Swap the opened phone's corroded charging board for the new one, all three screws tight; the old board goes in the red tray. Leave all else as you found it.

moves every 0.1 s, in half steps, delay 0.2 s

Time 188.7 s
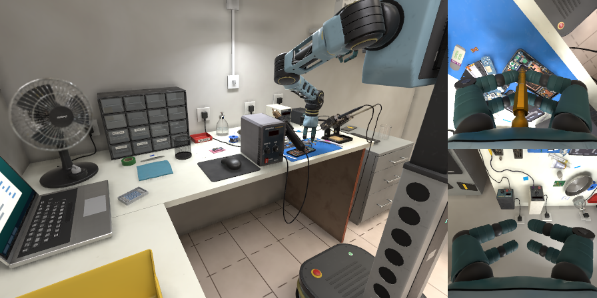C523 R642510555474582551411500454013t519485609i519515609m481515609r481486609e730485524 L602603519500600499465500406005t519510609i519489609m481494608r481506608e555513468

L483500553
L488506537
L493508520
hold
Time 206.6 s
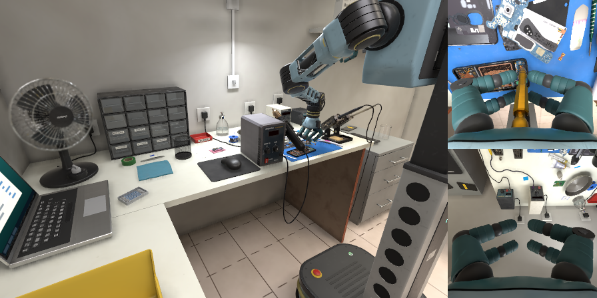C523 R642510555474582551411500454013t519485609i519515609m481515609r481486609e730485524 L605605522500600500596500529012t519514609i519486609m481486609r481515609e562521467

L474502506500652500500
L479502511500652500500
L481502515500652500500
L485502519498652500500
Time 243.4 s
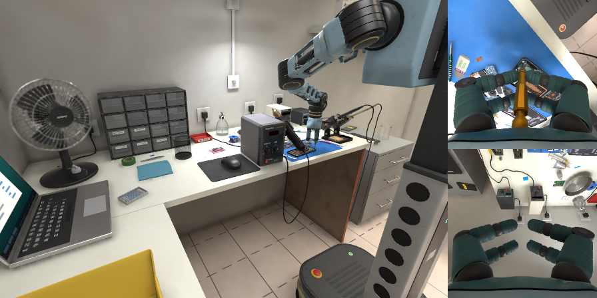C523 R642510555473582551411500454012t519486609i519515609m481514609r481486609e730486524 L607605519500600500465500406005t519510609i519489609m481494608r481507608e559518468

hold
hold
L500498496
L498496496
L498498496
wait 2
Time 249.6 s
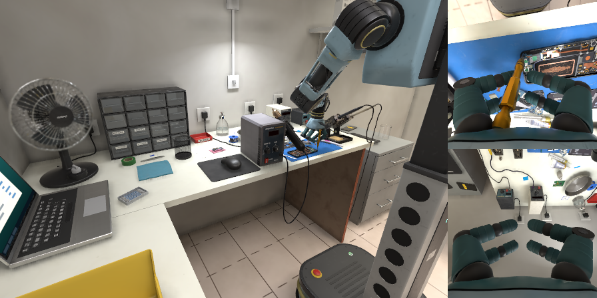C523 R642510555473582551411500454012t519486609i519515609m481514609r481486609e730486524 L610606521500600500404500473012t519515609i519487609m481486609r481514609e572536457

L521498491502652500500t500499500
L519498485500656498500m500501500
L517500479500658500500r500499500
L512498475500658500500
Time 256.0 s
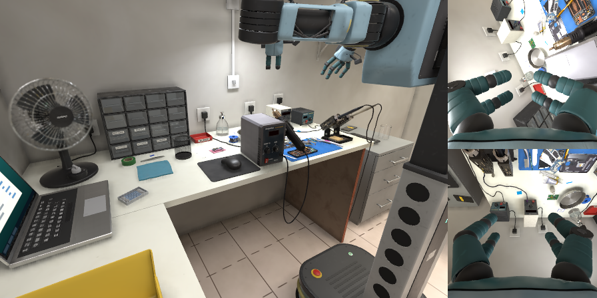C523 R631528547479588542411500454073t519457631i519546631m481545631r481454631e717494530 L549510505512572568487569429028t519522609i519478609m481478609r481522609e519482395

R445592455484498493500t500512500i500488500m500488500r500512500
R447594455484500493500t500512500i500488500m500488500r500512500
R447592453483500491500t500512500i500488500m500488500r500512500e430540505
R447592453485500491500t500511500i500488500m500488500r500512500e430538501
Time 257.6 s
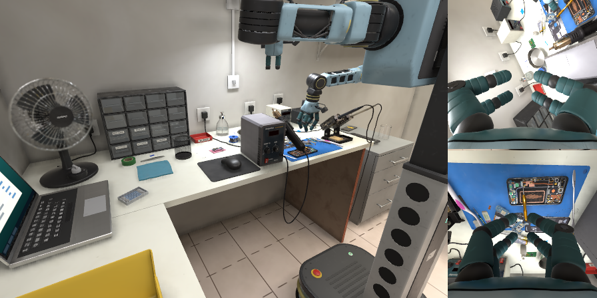C523 R598588521495599510411500454016t519484631i519516631m481516631r481484631e675520524 L549510505512572568488569429028t519522609i519478609m481478609r481522609e519482395

hold
hold
R504504500500500500500
hold
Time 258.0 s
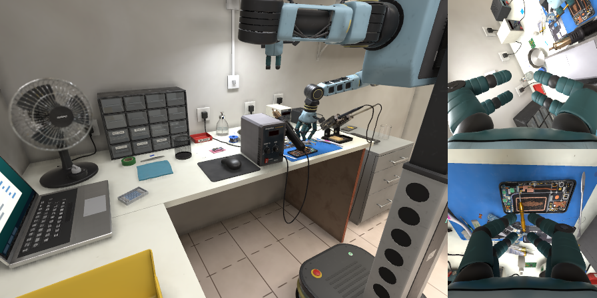C523 R597597521495599509412500453016t519484631i519516631m481516631r481484631e674523521 L549510505512572568487569429028t519522609i519478609m481478609r481522609e519482395

hold
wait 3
Rt500509500i500494500
hold
hold
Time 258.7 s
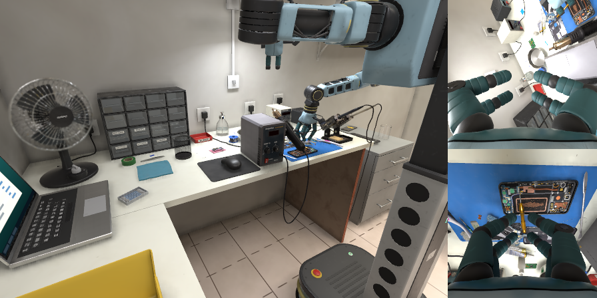C523 R598597521495599509412500453016t519484631i519516631m481516631r481484631e674523521 L549510505512572568488569429028t519522609i519478609m481478609r481522609e519482395

Ri500494499
hold
hold
hold
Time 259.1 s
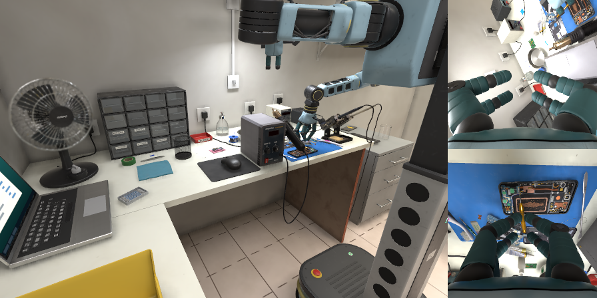C523 R598597521495599509412500453000t519493631i519509631m481516631r481484631e674523521 L549510505512572568488569429028t519522609i519478609m481478609r481522609e519482395

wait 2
R502510502488496493500
R502520502477494485500
R500528504467490480500
R500530504465490478500
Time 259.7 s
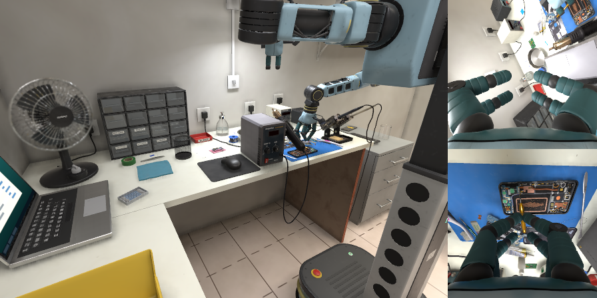C523 R598598521496600508412500453000t519493631i519508631m481516631r481484631e674523521 L549510505512572568488569429028t519522609i519478609m481478609r481522609e519482395

R500532504463490478500
R502530502465490480500
R502520500473492488500
R502510498486496493500
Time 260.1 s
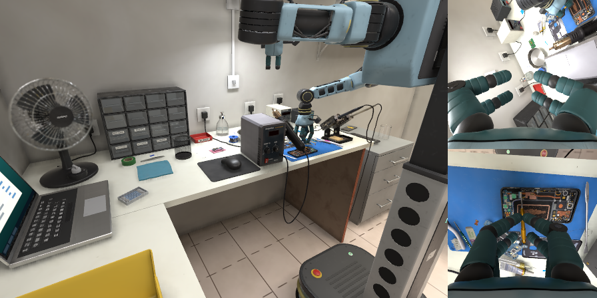C523 R598603521509599487415501448000t519493631i519508631m481516631r481484631e663524516 L549510505512572568488569429028t519522609i519478609m481478609r481522609e519482395

hold
R504500500
hold
hold
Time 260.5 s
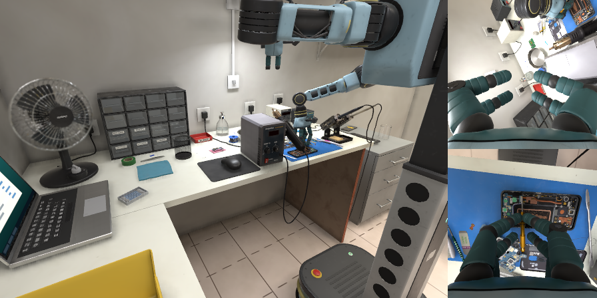C523 R598605521514597478416500446000t519493631i519508631m481516631r481484631e658523514 L549510505512572568488569429028t519522609i519478609m481478609r481522609e519482395

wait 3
R502504498
R502508498
R502512498
R502514498
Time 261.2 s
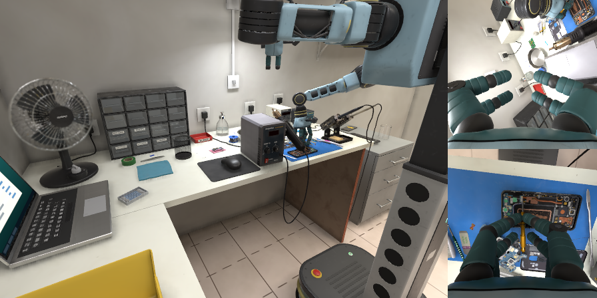C523 R598605521514597478416500446000t519493631i519508631m481516631r481484631e658523514 L549510505512572568488569429028t519522609i519478609m481478609r481522609e519482395

R502514498
R502514498
hold
hold
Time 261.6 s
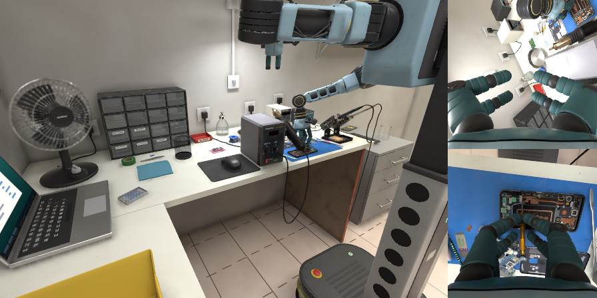C523 R598608521514597478416500446000t519493631i519508631m481516631r481484631e657524512 L549510505512572568488569429028t519522609i519478609m481478609r481522609e519482395

hold
hold
Rt500503500i500497501m500495500r500505500
hold
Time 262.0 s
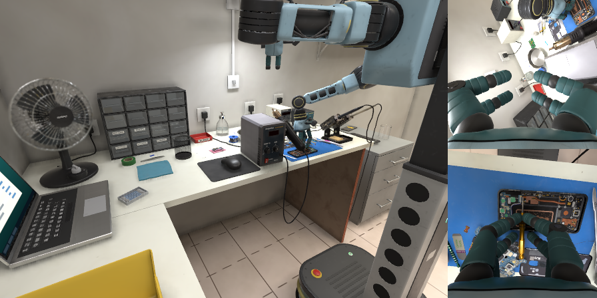C523 R597609521514597478416500446000t519493631i519507631m481516631r481484631e656524511 L549510505512572568488569429028t519522609i519478609m481478609r481522609e519482395

Rr500505500
Rm500495500r500505500
Ri500497499m500499500r500501500
Rt500506497i500490495m500492496r500508496
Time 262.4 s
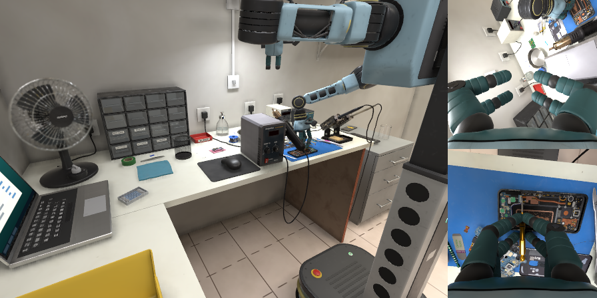C523 R597609521514597478416500446000t519495631i519506632m481512631r481488632e656524511 L549510505512572568488569429028t519522609i519478609m481478609r481522609e519482395

Rt500510495i500483492m500485493r500515493
Rt500513493i500479488m500481490r500520490
hold
hold
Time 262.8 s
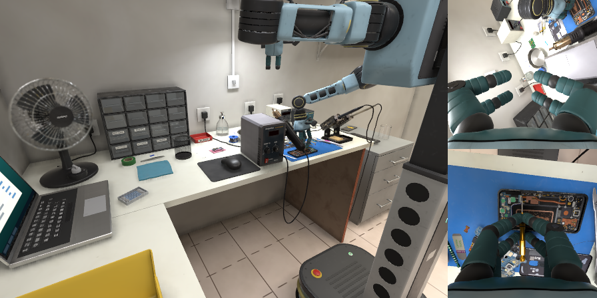C523 R597609521514597478416500446000t519495631i519506632m481510631r481490631e656524511 L549510505512572568488569429028t519522609i519478609m481478609r481522609e519482395

Rt500509496i500485492m500488495r500513494
hold
hold
hold
hold
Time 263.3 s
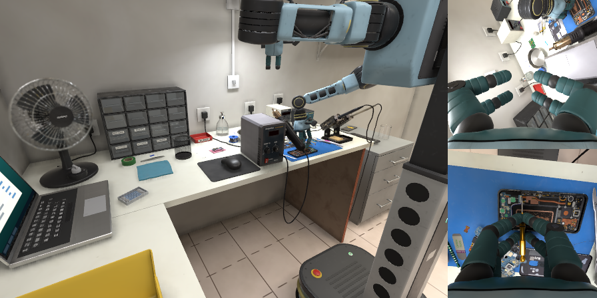C523 R597609521514597478416500446000t519495631i519506632m481510631r481490631e656524511 L549510505512572568488569429028t519522609i519478609m481478609r481522609e519482395

hold
R504492500
R504484500
R504476500
R502472500t500506497i500489495m500492497r500508497
R502466498
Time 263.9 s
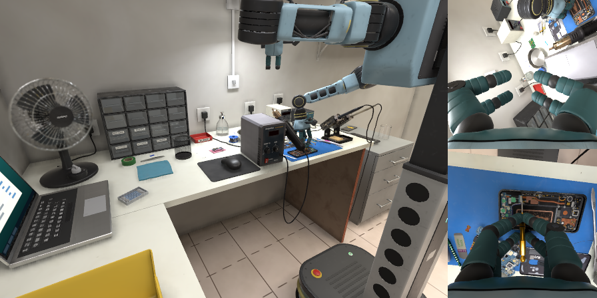C523 R598607521514597479416500446000t519495631i519506632m481510631r481490631e658524513 L549510505512572568488569429028t519522609i519478609m481478609r481522609e519482395

R502464500
R502472498e507488516
Rt500507497i500488494m500491496r500509496
Rt500509496i500486493m500489495r500511495
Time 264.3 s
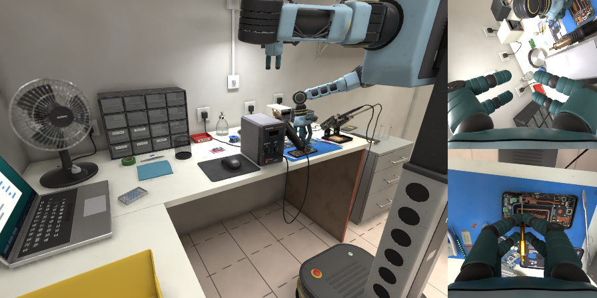C523 R597602521514597479416500446000t519495631i519506632m481511631r481489631e660523515 L549510505512572568488569429028t519522609i519478609m481478609r481522609e519482395

Rt500510495i500484492m500487494r500513494
Rt500507497i500489495m500492497r500508496
hold
R502474504504492506500
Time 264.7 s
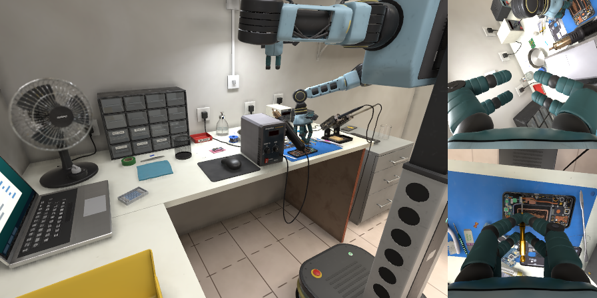C523 R597602521514597478416500446000t519495631i519506632m481510631r481490631e660522516 L549510505512572568488569429028t519522609i519478609m481478609r481522609e519482395

R501434510513478515500
R501396518520464525500r500508497
R501372520524456531500i500488494m500491496r500509496
R503364522526452532500t500508496i500486493m500489495r500511495 L525496512500492498500
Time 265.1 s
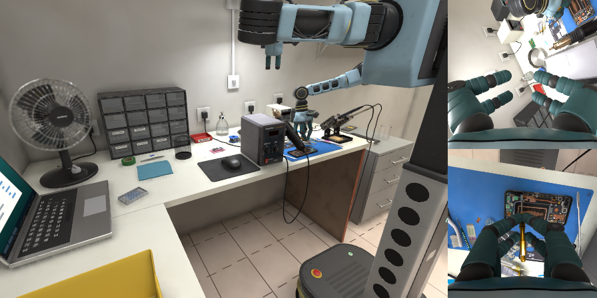C523 R597597522511598483419499441000t519495631i519506632m481511631r481489631e662521518 L549510505512572568488569429028t519522609i519478609m481478609r481522609e519482395

R501362522528452534500t500510495i500484492m500487494r500513494 L560492536501478492500
R501364522530450534500t500511495i500483491m500485493r500515493e565442544 L596488560501466486500e480488622
R502370526533446538500t500512494i500481489m500484492r500516492e567442538 L619486576503456482500e486482659
R502378528533442538500t500513493i500479488m500482491r500518491 L628486582503454480500e504478682
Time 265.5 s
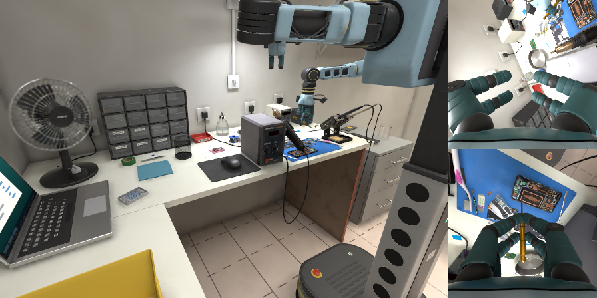C523 R596573526493600501440497420000t519495631i519506632m481510631r481490630e677512529 L555509509509572569496569428028t519522609i519478609m481478609r481522609e517482404

R502392530535440540500 L630484582503452480500e527476695
R502402528535440542500 L629484580503452480500e547478693
R502414528535440542500 L629482580505452480500e572472690
R500420528535440542500 L611486567505458484500e572478654
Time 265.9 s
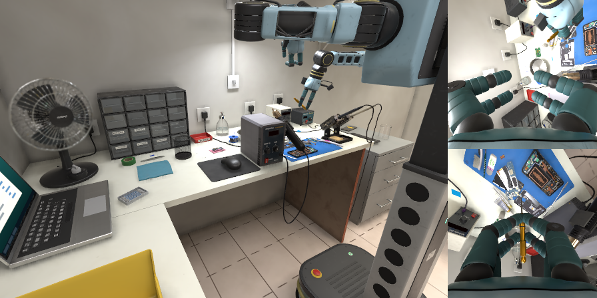C523 R596555531470594513469503405000t519495631i519506632m481510630r481490630e689504533 L575508522499572570522568430028t519522609i519478609m481478609r481522609e519478433

R500426530537438542500r500515493 L575490541e555488599
R500428530537438542500m500487493 L537494518
R498430530537440542500t500512494
R496430528535440542500
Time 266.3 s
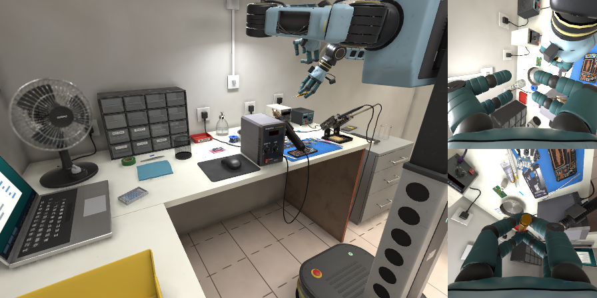C523 R595543536444581516499519402000t519497630i519505631m481506629r481495628e702501533 L589506531491571570539567437028t519522609i519478609m481478609r481522609e529475452

R496430530535440544500
R498432532535440544500
R498432534537440544500
R498436532533446540500
